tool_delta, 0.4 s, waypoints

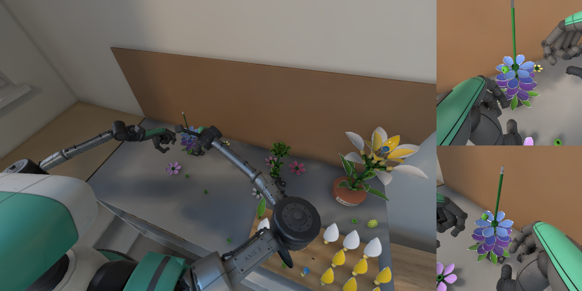R -148 622 529, -40 91 7, 13 -1 99, 11, tips 18 28 106, 18 65 108, 6 43 74, -10 40 66, -22 39 60. L -271 650 548, 45 86 -26, -48 -1 -88, 11, tips 18 -28 106, 17 -66 108, 7 -43 74, -9 -40 66, -21 -39 60. Base. Camera 761, -7 76 64, 100 10 0

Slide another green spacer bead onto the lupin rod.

R452405543519494457501t500500500m500500500r500500499l500500499 L542435464519524473500t500500500i500500500m500500500r500500500l500500500 B500500500
